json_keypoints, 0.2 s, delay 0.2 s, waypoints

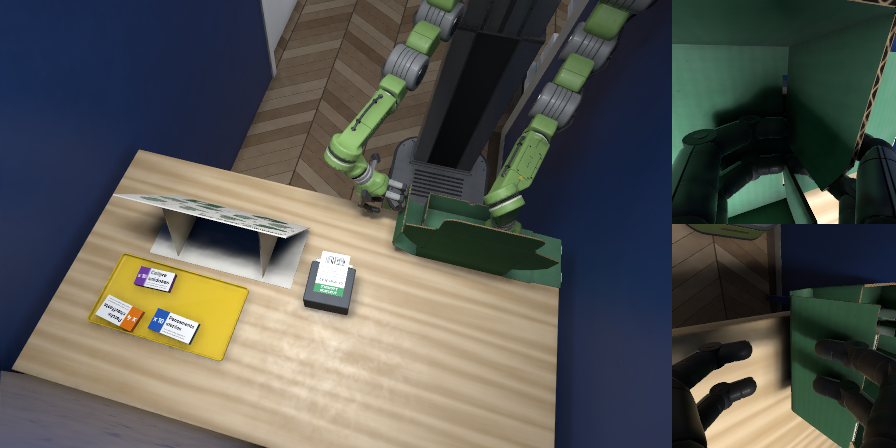R 530 -214 68, 0 58 -81, 1 81 58, 50, tips 18 -33 132, 18 33 132, -18 33 132, -18 -33 132. L 552 129 6, 2 34 -94, 3 94 34, 0, tips 20 11 131, 18 -4 128, -18 -6 129, -18 7 130. Base. Camera 1112 -249 1101, -42 -9 -90, -24 97 2
{"right": {"points": [529.5, -284.3, 165.8, 529.7, -242.6, 48.0, 530.3, -185.7, 88.9], "thumb": [18.5, -33.1, 131.9], "index": [18.4, 33.0, 131.8], "middle": [-18.4, 33.1, 131.7], "ring": [-18.4, -33.2, 131.9]}, "left": {"points": [548.9, 87.6, 118.7, 551.9, 138.0, 9.3, 551.3, 119.3, 2.5], "thumb": [20.0, 11.5, 130.9], "index": [18.4, -4.1, 128.3], "middle": [-18.4, -5.6, 129.1], "ring": [-18.4, 7.4, 129.7]}, "base": [0.0, 0.0, 0.000]}

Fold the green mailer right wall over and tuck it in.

{"right": {"points": [530.2, -274.2, 156.5, 531.1, -219.2, 43.8, 532.1, -165.9, 93.3], "thumb": [18.5, -33.0, 131.9], "index": [18.4, 36.2, 133.1], "middle": [-18.4, 33.4, 131.8], "ring": [-18.4, -33.3, 131.6]}, "left": {"points": [545.6, 88.8, 104.4, 546.6, 142.5, -3.4, 546.0, 123.5, -10.9], "thumb": [18.8, -9.5, 115.1], "index": [18.4, 20.3, 107.7], "middle": [-18.4, 20.5, 107.6], "ring": [-18.4, -20.1, 107.2]}, "base": [-0.1, 0.2, 0.001]}
